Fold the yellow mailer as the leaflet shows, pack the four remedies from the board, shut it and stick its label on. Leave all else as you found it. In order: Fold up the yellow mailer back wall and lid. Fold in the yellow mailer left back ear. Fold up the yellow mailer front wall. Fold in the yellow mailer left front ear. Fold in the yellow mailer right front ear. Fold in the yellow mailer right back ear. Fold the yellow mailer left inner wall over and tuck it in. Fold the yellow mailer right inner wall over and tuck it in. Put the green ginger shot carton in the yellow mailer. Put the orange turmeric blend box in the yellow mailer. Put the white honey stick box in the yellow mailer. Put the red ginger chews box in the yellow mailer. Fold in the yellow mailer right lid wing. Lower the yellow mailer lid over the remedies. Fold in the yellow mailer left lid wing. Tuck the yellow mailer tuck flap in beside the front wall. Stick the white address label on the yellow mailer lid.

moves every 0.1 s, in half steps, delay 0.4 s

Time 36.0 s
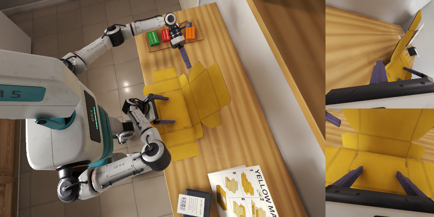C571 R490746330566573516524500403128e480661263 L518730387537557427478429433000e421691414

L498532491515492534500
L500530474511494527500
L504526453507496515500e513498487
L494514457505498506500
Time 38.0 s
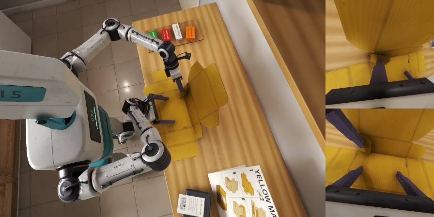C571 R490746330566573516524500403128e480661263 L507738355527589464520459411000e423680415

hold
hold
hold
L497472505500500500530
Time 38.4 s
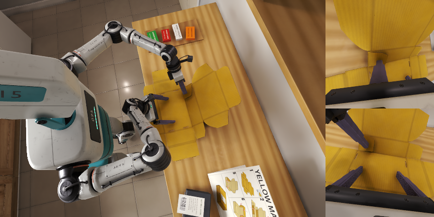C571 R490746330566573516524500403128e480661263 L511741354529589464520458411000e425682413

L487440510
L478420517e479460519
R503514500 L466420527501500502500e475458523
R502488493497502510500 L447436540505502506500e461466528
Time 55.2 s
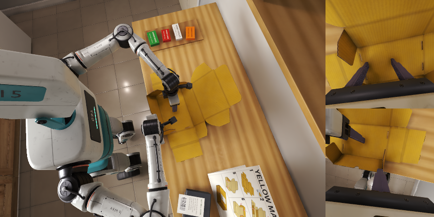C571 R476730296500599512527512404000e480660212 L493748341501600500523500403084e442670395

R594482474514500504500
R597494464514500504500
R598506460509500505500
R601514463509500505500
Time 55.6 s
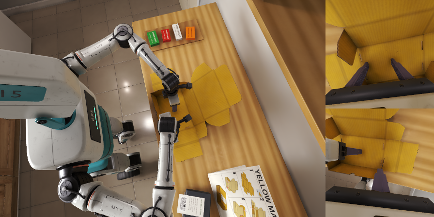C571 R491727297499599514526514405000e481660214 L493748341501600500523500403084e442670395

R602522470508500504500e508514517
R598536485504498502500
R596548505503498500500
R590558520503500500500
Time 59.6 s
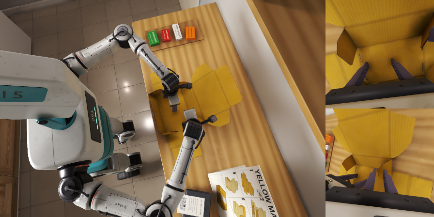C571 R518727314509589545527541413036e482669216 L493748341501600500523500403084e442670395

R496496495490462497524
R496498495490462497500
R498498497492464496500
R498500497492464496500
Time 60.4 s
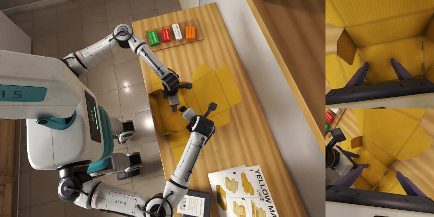C571 R515720310492594534570530435128e483665221 L493748341500600500523500403084e442670395

R501502494492462496500e502488532
R500500497492464496500
R500500497492464496500
R501502494492464496500
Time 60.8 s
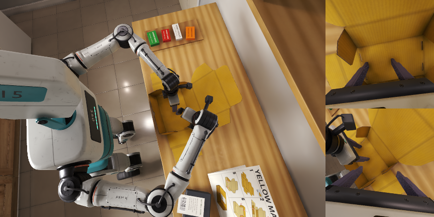C571 R514719309487596526585524453128e484665227 L493748341500600500523500403084e442670395

R501502494492464496500
R502500496491464495500
R502500496491464495500
R502500496492464496500
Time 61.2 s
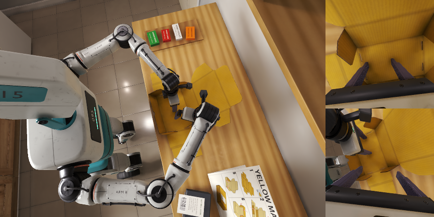C571 R513719308484598515596519481128e484663234 L493748341500600500523500403084e442670395

R503500495492464496500
R502500496492466496500e496488521
R500502497493478498500
hold
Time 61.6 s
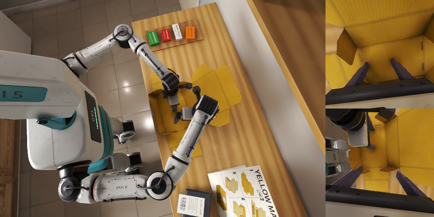C571 R513719306485599504599515507128e484662240 L493748341501600500523500403084e442670395

R503502500
hold
hold
hold
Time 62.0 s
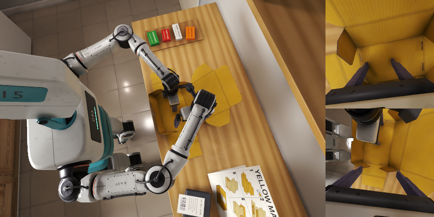C571 R513719306487599496595514527128e484660244 L493748341501600500523500403084e442670395

hold
R501504502
hold
hold
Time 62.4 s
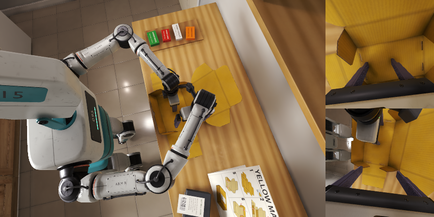C571 R513719305487599496595514526128e484660245 L493748341501600500523500403084e442670396

hold
R504524499
R506544498
R499546496503498500500
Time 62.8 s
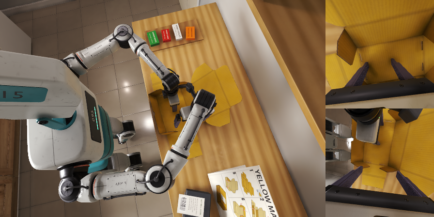C571 R513719306487599496596514526128e484660245 L493748341500600500523500403084e442670395

R488532494
R473518491
R463506489
R456508486e499496467
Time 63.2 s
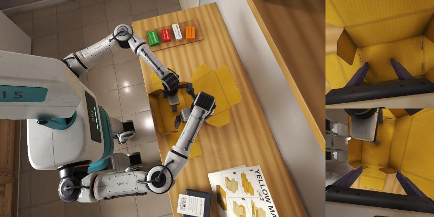C571 R513725305487599496595514526128e484663244 L493748341500600500523500403084e442670395

R453512486
R453512486497500505500
R456514486497500502500
R473518491503500490500
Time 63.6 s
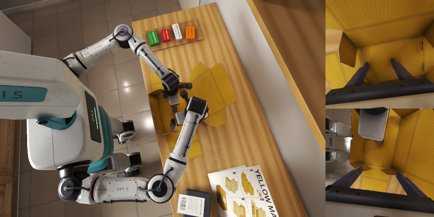C571 R507726303489599498596511527128e485664237 L493748341501600500523500403084e442670395

R489520496507500479500
R497514500506500485500
R500506500
hold
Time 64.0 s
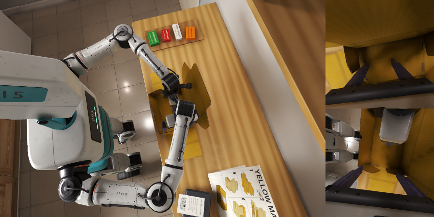C571 R499728301490599497596511527128e484664231 L493748341501600500523500403084e442670395

hold
R525508506498500501460
R543508512498500501460
R536514510498500501460
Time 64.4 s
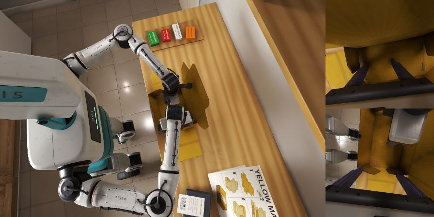C571 R497730300500600501596499527128e484664226 L493748341501600500523500403084e442670395

R515520503500500503460
R506518501500500503476
hold
R503516500
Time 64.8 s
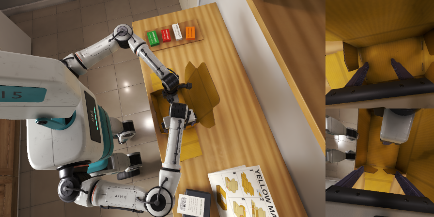C571 R502729302502600501596498527109e484664228 L493748341501600500523500403084e442670395

R503522500
R503530500
R503536500
R503538500
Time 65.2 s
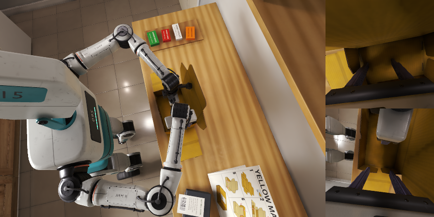C571 R502730302501600501596498527073e484664229 L493748341501600500523500403084e442670395

hold
hold
R502538499499500506500 L500476500501498494460
L500432500504496486460
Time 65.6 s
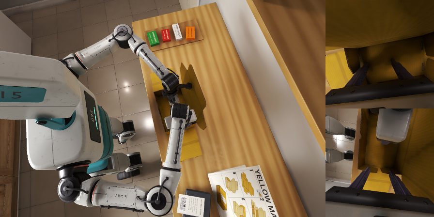C571 R502730302502600501596498527072e484665229 L493748341501600500523500403084e442670395

L503402500505494481460
L499406506503494482500e478442517
L489432534503496488460
L478462566502498493460
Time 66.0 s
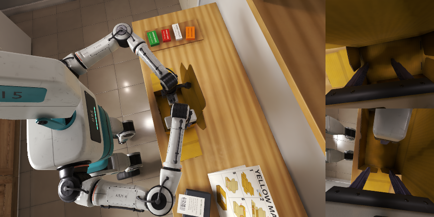C571 R502730302502600501596498527072e484665229 L492743341504600501524500403084e441669396

L469488586502498496471
L467500593500500497500
L467506593e425510563
L470510593501500502500e427510553
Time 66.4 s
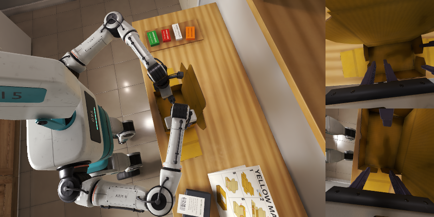C571 R502730302502600501596498527072e484665229 L490725346517598504527500404019e435658402

L475518594502500506500e437512540
L481528595503500513500e451516529
L488536594502498519500e468516518
L492542593502498522500e485516510
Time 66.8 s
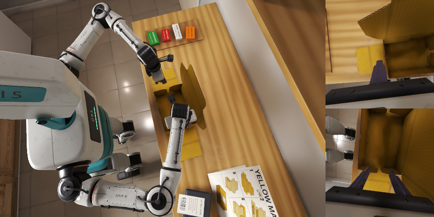C571 R502730302502600501596498527072e484665229 L482724366520598505527499404000e420660416

L497544592502500522500e494516505
L496542585501500520500e503514500
L498528552501498514500e504510499
L504510517e500502500
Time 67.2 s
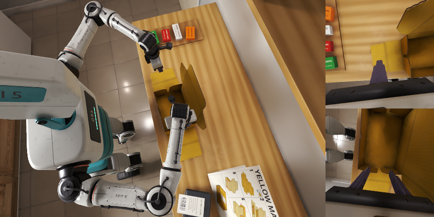C571 R502730302502600501596498527072e484665229 L477729384512599506528502404000e408663423

Le502496499
L504502499
hold
hold
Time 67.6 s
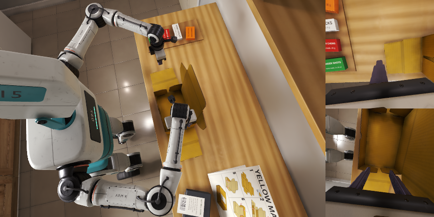C571 R502730302502600501596498527072e484665229 L476737401498600506528506404000e408666424

hold
L506504501
L508504501
hold
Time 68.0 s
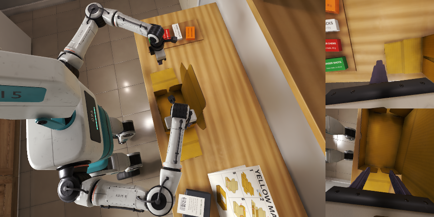C571 R502730302502600501596498527072e484665229 L476737401498600506528507404000e408666424

hold
hold
L505540496500502500500
L507570492
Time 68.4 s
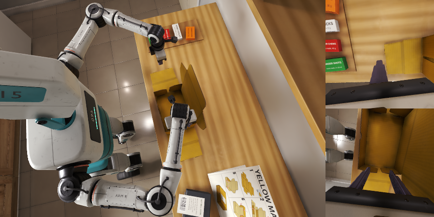C571 R502730302502600501596498527072e484665229 L476737401498600507528507404000e408666424

L508562494
L508536494
L509518485497500500500
L510508477
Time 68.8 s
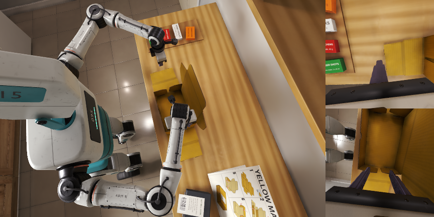C571 R502730302502600501596498527072e484665229 L476742400498600507527507404000e409667424

L510504477
L507496487497500500500
L508486488490502497500
L507476487485502497500
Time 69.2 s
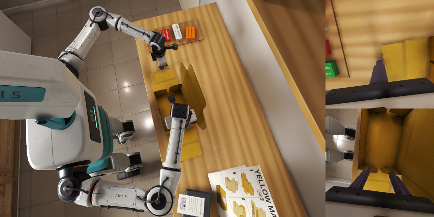C571 R502730302502600501596498527072e484665229 L477748399499600506527507404000e410670423

L509470483477500493500
L510470477470500491500
L512474473464502490500
L512482470461502490500e469508512
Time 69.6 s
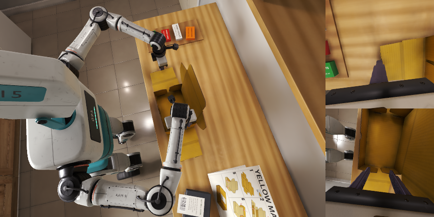C571 R502730302502600501596498527072e484665229 L478746397499600504527504404000e411670423

L512498467461500490500e472510510
L514514466461500490500
L514524463461502490500
L512526470463500489500
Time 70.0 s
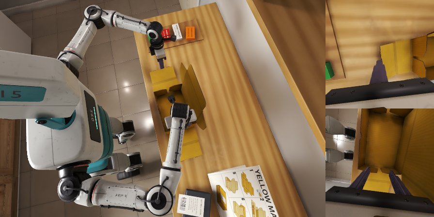C571 R502730302502600501596498527072e484665229 L478740395504599486527486405000e404670426

L512520470464498487500
R503538498498500504500 L512512467470498488500
L513484469485498491500
L512456473499496496500
